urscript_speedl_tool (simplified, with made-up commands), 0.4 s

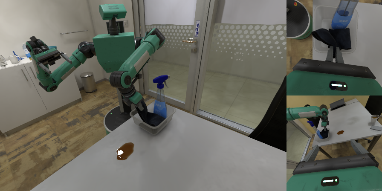R -461 219 719, 75 43 -49, -60 16 -78, 110. L -43 424 588, 32 91 27, 65 -1 -76, 9. Camera 1322, -3 51 86, 100 6 0

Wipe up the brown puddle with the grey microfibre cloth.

right: speedl(in_tool([0.000, 0.000, 0.000, 0.00, 0.00, 0.00]), a=5)
right: rq_move(0)
left: speedl(in_tool([0.090, 0.018, -0.241, -0.37, 0.06, 0.75]), a=5)
left: rq_move(237)
